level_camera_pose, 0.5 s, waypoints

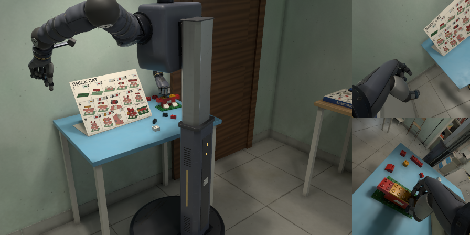R -75 657 1892, 0 100 0, 50 1 -87, 2, tips 18 36 103, 18 62 106, 7 44 70, -10 40 62, -21 39 55. L -499 350 1161, 0 100 0, 58 0 -81, 31, tips 15 -15 124, 15 -78 125, 6 -43 74, -10 -40 66, -21 -40 59. Base. Camera 722, 0 39 92, 100 1 0
R481664723500600500550501413002t500500500i500500500m500500500r500500500l500500500 L375587540500600500558500419031t500500500i500500500m500500500r500500500l500500500 B500500500

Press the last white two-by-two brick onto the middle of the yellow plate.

R482662723500600500549500413010t500493504i500503502m500500502r500500501l499501504 L375587540501600501558500418030
